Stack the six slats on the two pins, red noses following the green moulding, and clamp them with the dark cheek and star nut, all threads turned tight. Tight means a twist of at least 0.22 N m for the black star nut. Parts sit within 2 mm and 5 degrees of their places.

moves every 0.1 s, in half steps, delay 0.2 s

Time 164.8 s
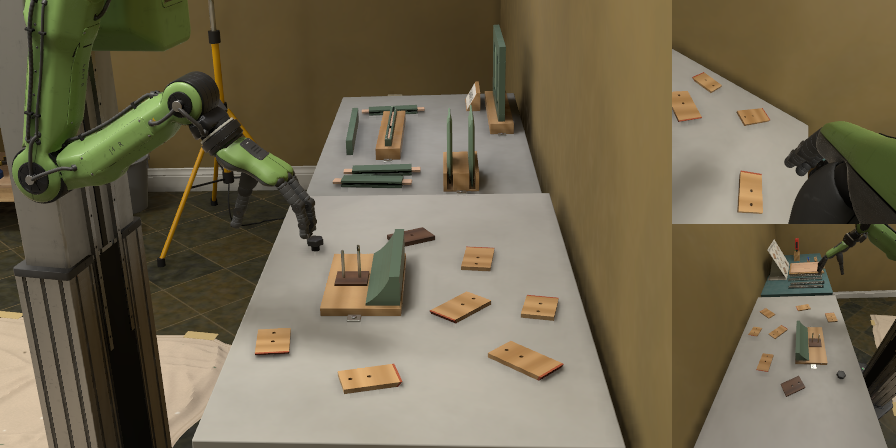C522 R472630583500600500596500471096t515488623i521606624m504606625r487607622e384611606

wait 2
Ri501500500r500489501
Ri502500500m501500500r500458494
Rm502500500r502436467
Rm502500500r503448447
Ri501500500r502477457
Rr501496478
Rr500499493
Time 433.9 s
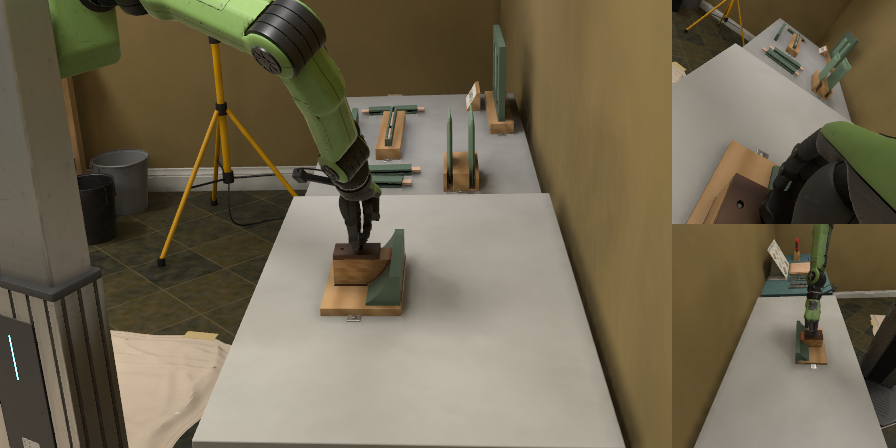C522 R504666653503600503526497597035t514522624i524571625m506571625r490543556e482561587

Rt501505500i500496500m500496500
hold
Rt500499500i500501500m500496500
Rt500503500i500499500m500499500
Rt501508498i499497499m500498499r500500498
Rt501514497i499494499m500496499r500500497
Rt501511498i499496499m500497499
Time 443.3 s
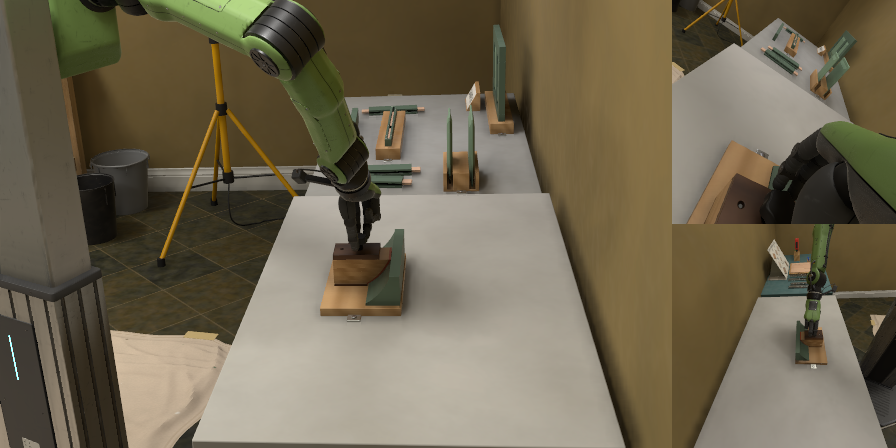C522 R504666653503600503525496597036t515521624i524572625m507572625r490541565e481562587

Rt500505500i500496500m500496500
hold
Rt500505500i500496500m500496500
R499500502t500499500i501500500m500495500
Rt500501500i500499500m499500500
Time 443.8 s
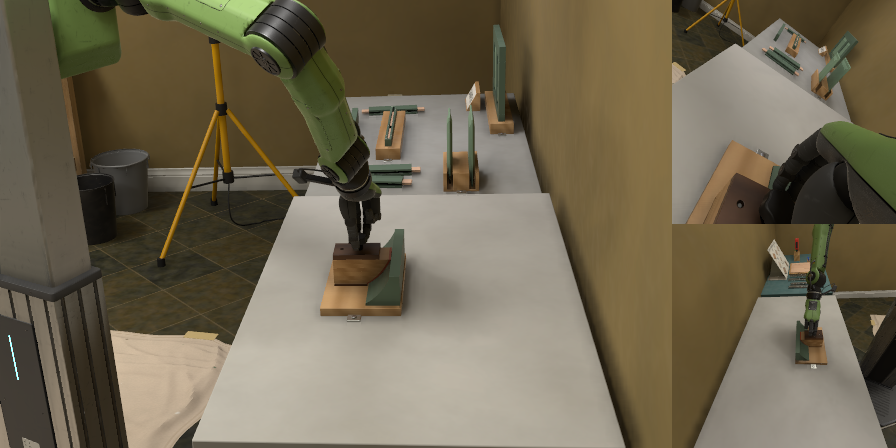C522 R504666653503600503526496597030t515524625i524569625m507569625r490540566e481562587

Rt501507498i500497499m500498499r500500499
Rt501514497i499494499m500497498r500500497
Rt501511498i499496499
R501502503498516504500t501510498i499495499m500496499r500500497
R501502503495542506500r500500497
R503500504492570507500t502511498
R502500501496592505500t502513497i499495499m499495499r500500497
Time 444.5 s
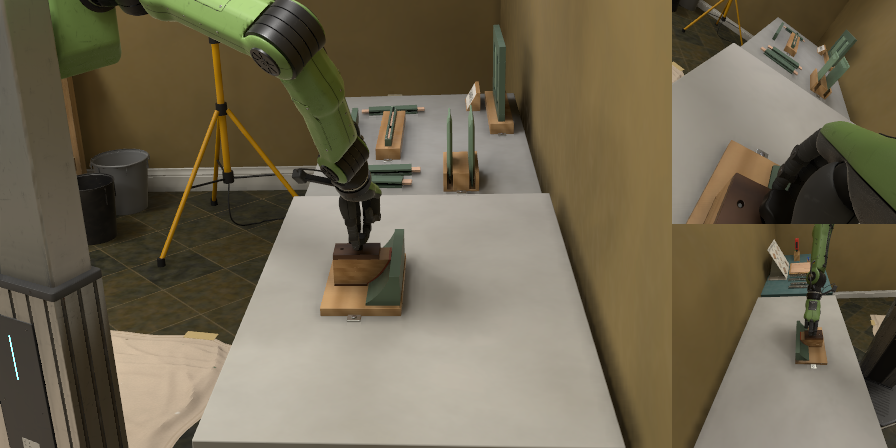C522 R504667653502600502533498594028t514525624i524568625m507568625r490540562e481562586

R501500498501604498500t502515497i499494499r500501497
R499500497504608495500
R499500497503610495500t502515496r500501498
R500502500501608498500m500495498r500501498
R501502503499608502500
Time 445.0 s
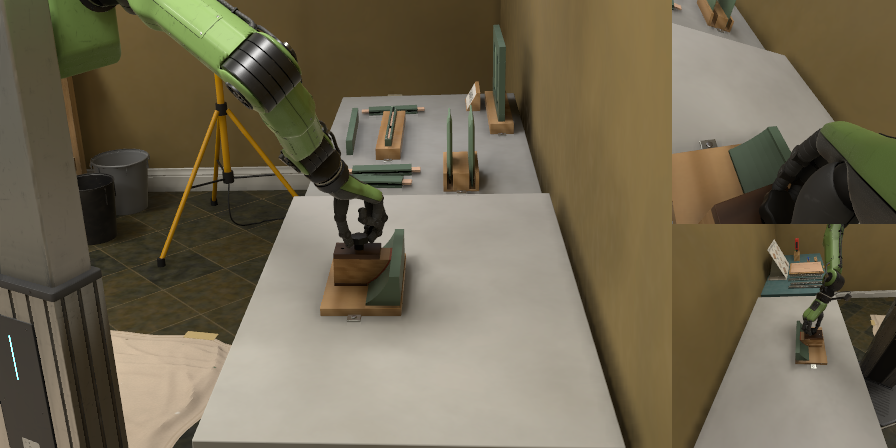C522 R504666653501600501593499537027t514526624i524568625m506567625r490541558e465582582

R504500502498608504500
R504500500498606504500
R503500499499600502500
R501500498498576499500
R501500498498538499500
